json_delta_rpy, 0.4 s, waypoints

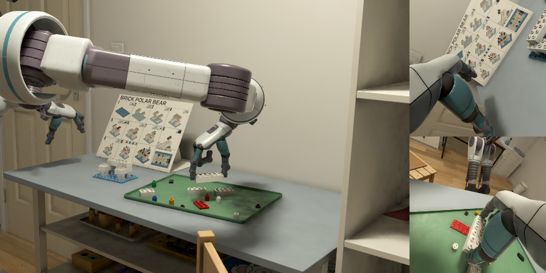R 527 -515 102, 0 -1 -100, -65 76 -1, 59, tips 21 6 153, 21 115 155, 9 55 80. L 679 148 143, 40 26 -88, -84 48 -24, 119, tips 22 14 152, 30 -130 154, 6 -130 154. Camera -1048 -1081 567, 92 34 -20, 35 -94 3

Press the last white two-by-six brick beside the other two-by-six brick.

{"right": {"position": {"x": 24.9, "y": 96.7, "z": 11.3}, "rotation": {"roll": 0.4, "pitch": -0.1, "yaw": -10.7}, "grip": 0.37, "thumb": {"thumb_x": 1.1, "thumb_y": 28.6, "thumb_z": -1.6}, "index": {"index_x": 2.1, "index_y": -29.1, "index_z": -0.2}, "middle": {"middle_x": 0.0, "middle_y": 0.5, "middle_z": -0.6}}, "left": {"position": {"x": 0.1, "y": -0.1, "z": -0.6}}}
